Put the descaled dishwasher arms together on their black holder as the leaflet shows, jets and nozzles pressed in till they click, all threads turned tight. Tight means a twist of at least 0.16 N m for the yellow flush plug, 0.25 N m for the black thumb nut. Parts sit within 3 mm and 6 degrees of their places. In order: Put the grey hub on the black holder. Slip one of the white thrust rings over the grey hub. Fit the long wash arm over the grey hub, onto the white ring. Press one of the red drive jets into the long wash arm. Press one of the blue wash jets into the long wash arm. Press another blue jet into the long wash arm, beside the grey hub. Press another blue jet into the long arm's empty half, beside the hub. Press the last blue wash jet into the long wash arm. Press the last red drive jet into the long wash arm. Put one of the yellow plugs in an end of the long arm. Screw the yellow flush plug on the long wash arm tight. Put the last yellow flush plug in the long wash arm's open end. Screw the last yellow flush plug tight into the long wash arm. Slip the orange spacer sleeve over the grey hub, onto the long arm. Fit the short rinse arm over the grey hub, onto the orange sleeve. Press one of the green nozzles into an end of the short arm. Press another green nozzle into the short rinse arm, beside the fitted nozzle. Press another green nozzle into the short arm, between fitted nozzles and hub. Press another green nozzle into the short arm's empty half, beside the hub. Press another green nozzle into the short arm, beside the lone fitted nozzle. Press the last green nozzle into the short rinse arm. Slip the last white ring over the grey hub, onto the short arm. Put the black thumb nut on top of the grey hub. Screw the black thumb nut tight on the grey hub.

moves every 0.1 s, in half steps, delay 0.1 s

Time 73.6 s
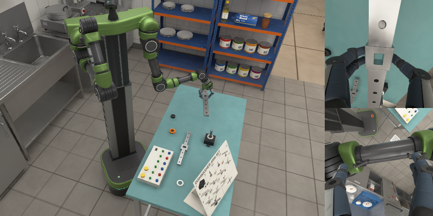C543 R406695564500600500544500410126t500425646i512574647m488574647e430718519 L601852675500600500600500494045t500531645i512469647m488469647e500805654

hold
hold
B501500499
B506495492
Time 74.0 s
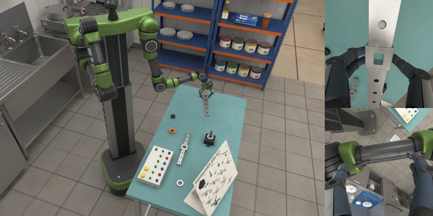C543 R406695564500600500544501410126t500425646i512574647m488574647e430718519 L601852675500600500600500495045t500531645i512469647m488469647e500805654

B516486477
B528476460
L491490487502500498500 B538469447
B542464441
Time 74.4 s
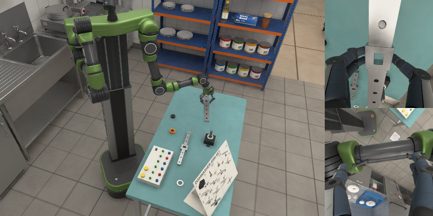C543 R398694559499600499536500407126t500425646i512574647m488574647e419718511 L601852653499600499599501487045t500531645i512469647m488469647e499805641

B542463441
L498494500 B537468447
B528477460
B515487477
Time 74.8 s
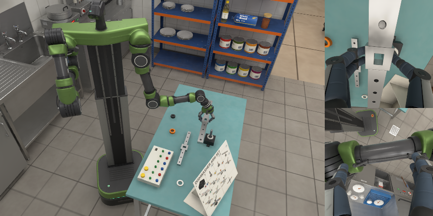C543 R375696536500600502520502402126t500425646i512574647m488574647e391718492 L592851598501600501596500471045t500531645i512469647m488469647e491805607

hold
hold
hold
hold
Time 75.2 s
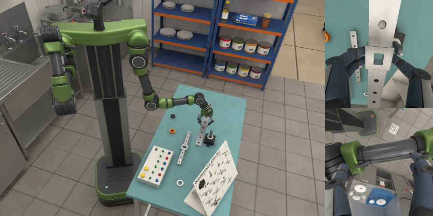C543 R374694540500600500518500402126t500425646i512574647m488574647e386717489 L591852596500600500595500469045t500531645i512469647m488469647e488805600

hold
hold
hold
hold
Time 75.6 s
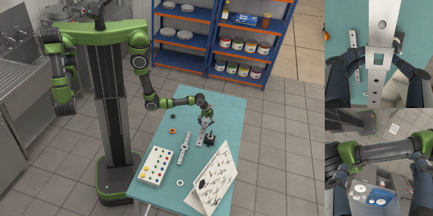C543 R373695537500600501518501402126t500425646i512574647m488574647e384718489 L591852593500600501595500469045t500531645i512469647m488469647e488805600

hold
hold
hold
Lt500471490i500525492m500526492
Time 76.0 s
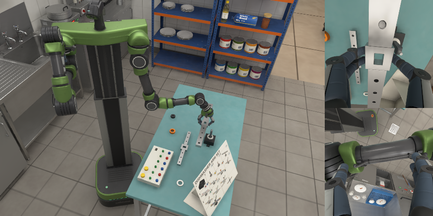C543 R374695539500600500518500402126t500425646i512574647m488574647e385718489 L592852595500600500595500469045t500531645i512469647m488469647e488805600

hold
L496492498
L510494499
L526496496
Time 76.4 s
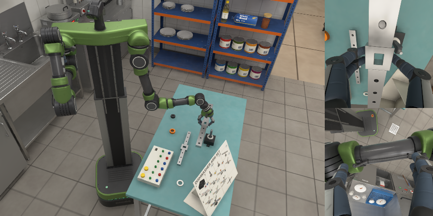C543 R373695538500600501518501402126t500425646i512574647m488574647e384718489 L591852594500600500595500469045t500531645i512469646m488469647e488805600

L547496488500500500500
L560496477
L562500473
L556506471502500500500
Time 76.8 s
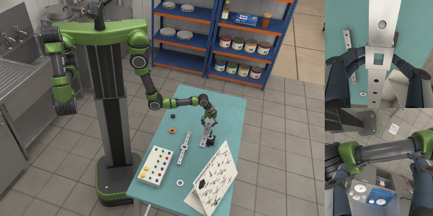C543 R374695538500600500518500402126t500425646i512574647m488574647e385718489 L599852591500600500595500469045t500531645i512469646m488469647e495804599

L536522481
L517534490
L504538500
L498532502
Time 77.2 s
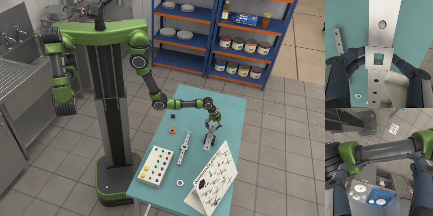C543 R374695538500600501518501402126t500425646i512574647m488574647e384718489 L605857588499600501595501469045t500531645i512469646m488469647e502801598

L498518502
hold
R496500502
hold
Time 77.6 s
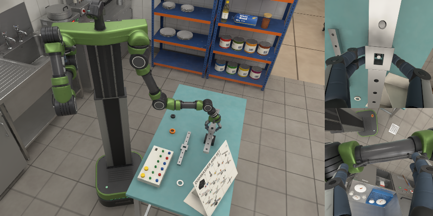C543 R374695538500600500518500402126t500425646i512574647m488574647e385718489 L606861588500600501595501469045t500531645i512469646m488469647e502801598

hold
hold
hold
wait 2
L496494502
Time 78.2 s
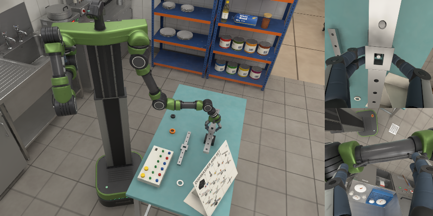C543 R374695538500600500518500402126t500425646i512574647m488574647e385718489 L606860588500600501595501469045t500531645i512469646m488469647e502801598

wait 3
L498494502
L498496502498500500500
L498500502
L498506502
L498508502
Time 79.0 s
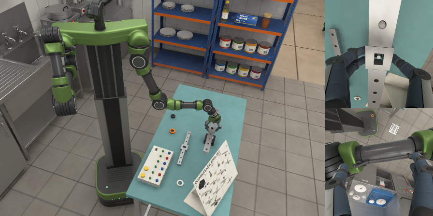C543 R374695538500600500518501402126t500425646i512574647m488574647e385718489 L605861588500600501595501469045t500531645i512469646m488469647e502801598

L496510502
L496510502
L496510502
L498510502
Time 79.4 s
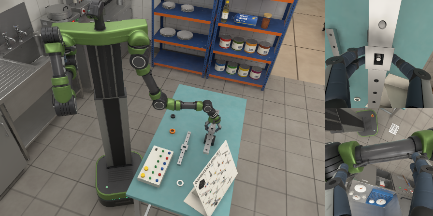C543 R374695538500600500518501402126t500425646i512574647m488574647e385718489 L605863588499600501595501469045t500531645i512469646m488469647e503801598

L498508502
L498510502
L496508502
L498510502
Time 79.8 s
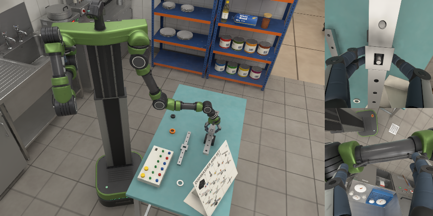C543 R374695538500600500518501402126t500425646i512574647m488574647e385718489 L606866588499600501595501469045t500531645i512469646m488469647e503801598

L496510502
L496510502
L496508500
L498508500
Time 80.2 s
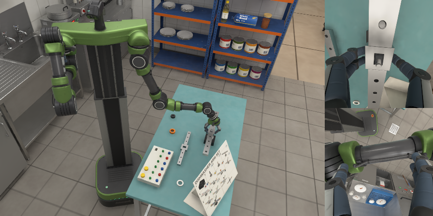C543 R374695538500600500518501402126t500425646i512574647m488574647e385718489 L605868588499600501595501469045t500531645i512469646m488469647e503801598

L498510500
L498510502
L498510502
L498510502
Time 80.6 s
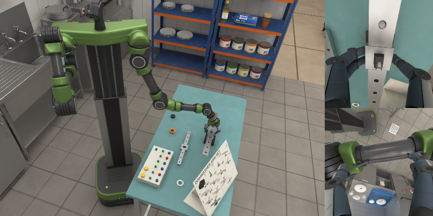C543 R374695538500600500518500402126t500425646i512574647m488574647e385718489 L605871588499600501595501469045t500531645i512469646m488469647e503801598

L498510502
L498508502
L496508502
L496510502
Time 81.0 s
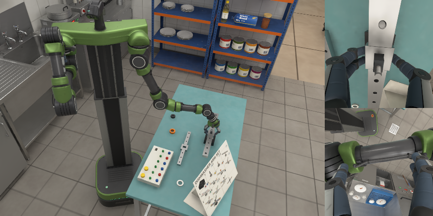C543 R374695538500600500518501402126t500425646i512574647m488574647e385718489 L606873588500600501595501469045t500531645i512469646m488469647e504801598

L496510500
L498510500
L498510500
L496510502
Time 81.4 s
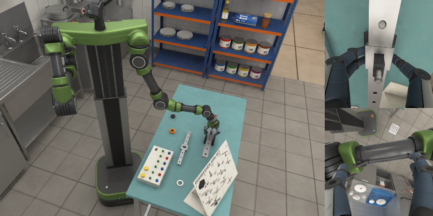C543 R374695538500600500518501402126t500425646i512574647m488574647e385718489 L606876588500600501595501469045t500531645i512469646m488469647e504800598

L496508502t500472491
L496504502
hold
hold
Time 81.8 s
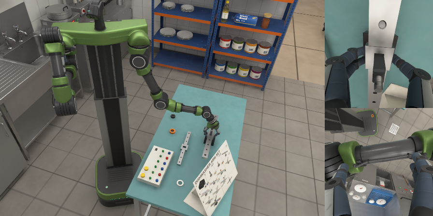C543 R374695538500600500518501402126t500425646i512574647m488574647e385718489 L605878588499600501595501469045t500531645i512469646m488469647e505800598

hold
L498498502t500484496i500514496m500515496
L498496502t500498500i500501500m500501500
L498494502t500501500i500499500m500499500
L498492502t500502500i500498500m500498500
L496484502t500503500i500497500m500497500
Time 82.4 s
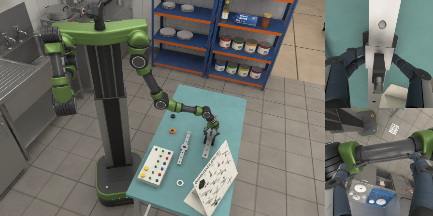C543 R374695538500600500518500402126t500425646i512574647m488574647e385718489 L606878588500600501595500469050t500533645i512467647m488467647e505800598

L496476500t500507500i500493500m500493500
L496466500t500508500i500493500m500492500
L494462499t500495500i500505500m500505500
L481468486500506500500t500488500i500512500m500512500
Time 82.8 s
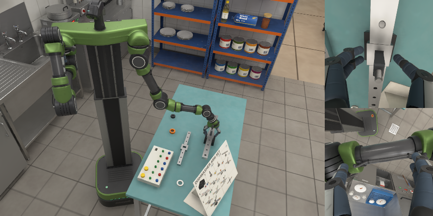C543 R374695538500600500518500402126t500425646i512574647m488574647e385718489 L606874588500600501595500469062t500540645i512461647m488460647e504800598

L461480467500514500500i500512500
L428492438500526502500t500489500i500512500m500512500
L400496412500536500500t500493499i500506499m500506499
L381498396500542500500t500498500
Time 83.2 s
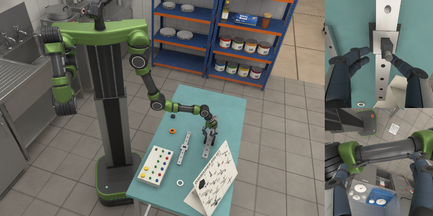C543 R374695538500600500518500402126t500425646i512574647m488574647e385718489 L599871582499600501592501461034t500525645i512475647m488475647e499802597

L372498387498544500500t500494499i500505499m500506499
L370498385498546500500t500485495i500513497m500513497
L370498385498546502500t500497500i500502500m500502500
L368498385498548502500t500505502i500497501m500497501
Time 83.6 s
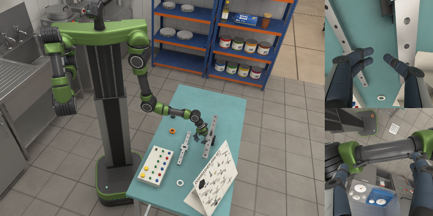C543 R373695538500600500518501402126t500425646i512574647m488574647e385718489 L579871564500600501580500440014t500515643i512484645m488484645e484806597

L370498385498548502500t500508503
L367498383498548500500i500497501
L367498383498546500500
L367498383498546500500
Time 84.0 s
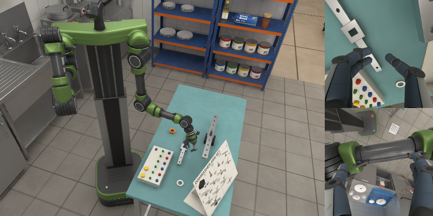C543 R374695538500600500518500402126t500425646i512574647m488574647e385718489 L558871545500600501561501421026t500522645i512479646m488479646e472807599

L369498383498546502500
L369498383498546502500
L369500383498546502500
L369500383498548502500
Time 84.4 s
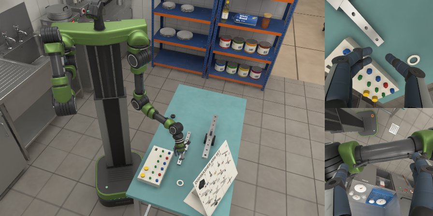C543 R373695538500600500518500402126t500425646i512574647m488574647e385718489 L537871526501600501539501408027t500522645i512478647m488479646e468807601

L369500383498548502500
L372502387498546502500
L380504394498542502500
L407510418498532502500
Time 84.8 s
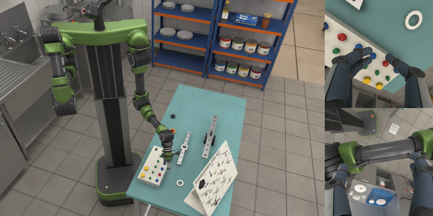C543 R373695538500600500518500402126t500425646i512574647m488574647e385718489 L517871508501600501514501401027t500522645i512478647m488479646e470807600

L437514443498522502500
L465512469
hold
hold
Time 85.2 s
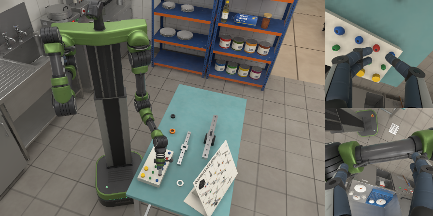C543 R373695538500600500518501402126t500425646i512574647m488574647e385718489 L507873498500600501502501400027t500522645i512478647m488479646e472807595

hold
L500498502
hold
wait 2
L502500500
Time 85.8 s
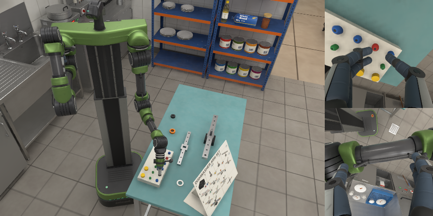C543 R373695538500600500518500402126t500425646i512574647m488574647e385718489 L506873498500600500502500400027t500522645i512478647m488479646e472807595

hold
hold
hold
hold
L499512508
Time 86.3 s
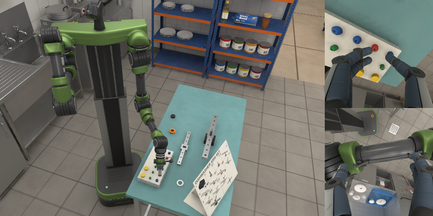C543 R373695538500600500518501402126t500425646i512574647m488574647e385718489 L507873498500600500502500400027t500522645i512478647m488479646e472807594

L499524512
L499542516
L499548514498500500500
L499544510
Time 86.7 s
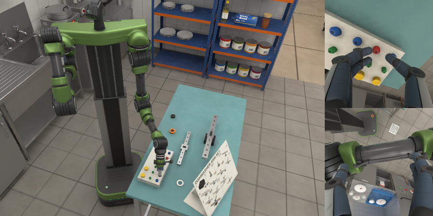C543 R373695538500600500518500402126t500425646i512574647m488574647e385718489 L507878499500600500502500400027t500522645i512478647m488479646e472807595

L499534506t500496500i500504500m500504500
Lt500495500i500505500m500505500
Lt500495500i500505500
Lt500495500i500505500m500505500
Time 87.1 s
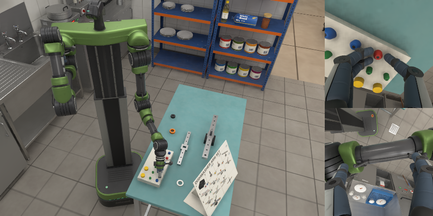C543 R373695538500600500518500402126t500425646i512574647m488574647e385718489 L507883500500600500502500400019t500519645i512482647m488482646e472807595

Lt500495500i500505500m500505500
Lt500495500i500505500m500505500
Lt500500499i500501500m500502500
L500500502t500493497i500506498m500505498
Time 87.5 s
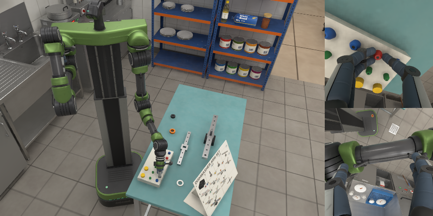C543 R373695538500600500518500402126t500425646i512574647m488574647e385718489 L507883500500600500502500400012t500515646i512485647m488486647e472807595

Lt500486493i500511495m500510495
Lt500480491i500515494m500514494
L500496502t500482492i500514494
L500490502
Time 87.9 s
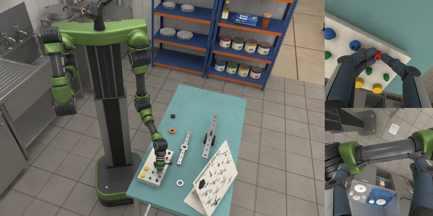C543 R373695538500600500518501402126t500425646i512574647m488574647e385718489 L507883500500600500502500400009t500513644i512487646m488487646e472807595

L500482502m500514494
L498478502
L502476504
L517478513
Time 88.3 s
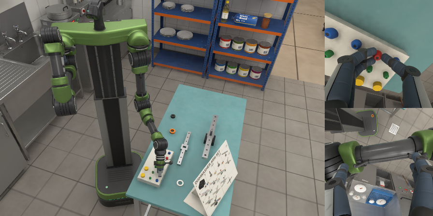C543 R373695538500600500518501402126t500425646i512574647m488574647e385718489 L507881500500600500502500400009t500513644i512487646m488487646e472807595

L540482525
L576482546
L606480563
L629476577
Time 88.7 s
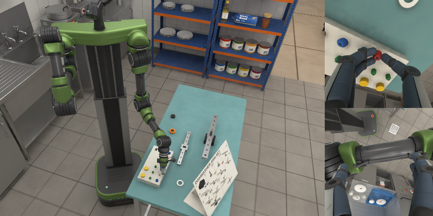C543 R373695538500600500518501402126t500425646i512574647m488574647e385718489 L514878504500600500502500400009t500513644i512487646m488487646e472807596

L638476582
L642474584
L642474584
L642474584
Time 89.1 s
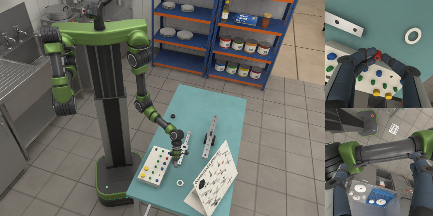C543 R373695538500600500518500402126t500425646i512574647m488574647e385718489 L536874517499600499502499400009t500513644i512487646m488487646e474807595

L642474584502502498500
L642474584
L642474584
L642472586
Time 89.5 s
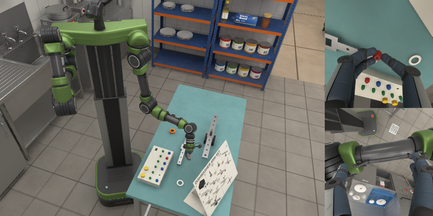C543 R373695538500600500518501402126t500425646i512574647m488574647e385718489 L559871530500600499501499400009t500513644i512487646m488487646e483806592

L642472586
L638476582
L625482575
L596492560
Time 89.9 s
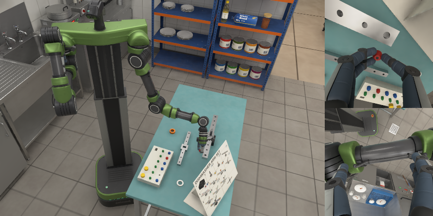C543 R374695538500600500518500402126t500425646i512574647m488574647e385718489 L582867543500600499501499400009t500513644i512487646m488487646e498802589

L564500541
L532504523
hold
hold
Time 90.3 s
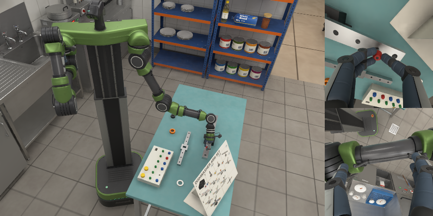C543 R374695538500600500518500402126t500425646i512574647m488574647e385718489 L593867549500600500501500400009t500513644i512487646m488487646e510797589

hold
hold
hold
L500500500
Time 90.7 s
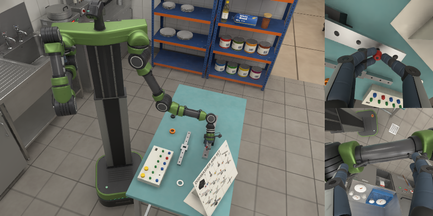C543 R374695538500600500518501402126t500425646i512574647m488574647e385718489 L593867550500600500501500400009t500513644i512487646m488487646e510797589

L498504500504500500500t500484493i500514494m500515494
L498508500
L498510502504500500500
L498512502
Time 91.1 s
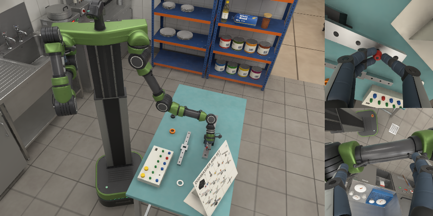C543 R374695538500600500518500402126t500425646i512574647m488574647e385718489 L593868549500600502501502400009t500513644i512487646m488487646e511797589

L498512502502500498500
L496514500502500498500
L496514500506500497500
L496512498508500497500
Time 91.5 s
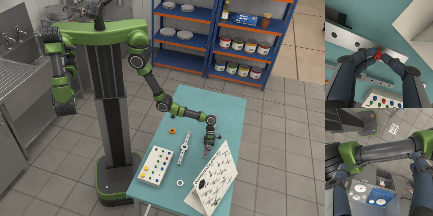C543 R374695538500600500518501402126t500425646i512574647m488574647e385718489 L593871549501600503501503400009t500513644i512487646m488487646e511797589

L496512496508500497500
L496512496508500497500
L496512496508500497500
L496512498510500497500
